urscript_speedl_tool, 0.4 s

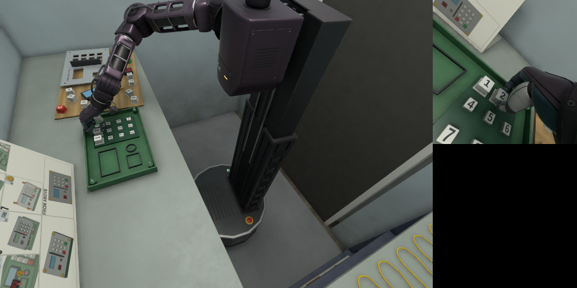R -414 608 547, 0 100 0, -92 0 -40, 11, tips 13 23 104, 13 55 105, 6 38 53, -8 35 48, -18 35 43. Base. Camera 1501, 5 77 64, 100 -7 0

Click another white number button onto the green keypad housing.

speedl(in_tool([0.002, 0.000, -0.015, -0.01, 0.01, 0.00]), a=5)
rq_move(225)
set_thumb([-0.002, -0.038, 0.010])
set_index([-0.004, 0.035, 0.012])
set_middle([0.000, 0.000, 0.000])
set_ring([0.000, 0.000, -0.002])
set_little([0.000, 0.000, 0.000])
set_base([0.000, 0.000, 0.000])
